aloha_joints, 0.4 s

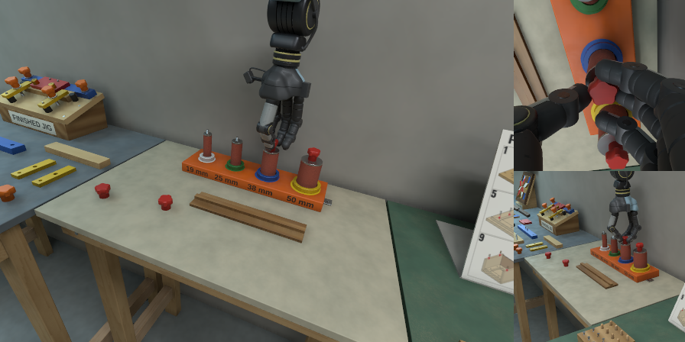R joints 36 40 5 95 -6 45 0, 655 -387 140, 0 -1 -100, 88 -47 0, 22, tips 0 -20 174, 30 5 173, 0 26 180, -30 7 173. Torso joints 571. Camera 49 -370 384, 87 2 -49, 9 -99 12
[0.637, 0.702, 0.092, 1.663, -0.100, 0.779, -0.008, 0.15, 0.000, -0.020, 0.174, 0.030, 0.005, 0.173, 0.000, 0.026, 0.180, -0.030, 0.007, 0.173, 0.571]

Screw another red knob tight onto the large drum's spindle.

[0.630, 0.703, 0.093, 1.656, -0.091, 0.783, 0.009, 0.17, 0.000, -0.022, 0.174, 0.030, 0.008, 0.173, 0.000, 0.029, 0.180, -0.030, 0.010, 0.174, 0.571]
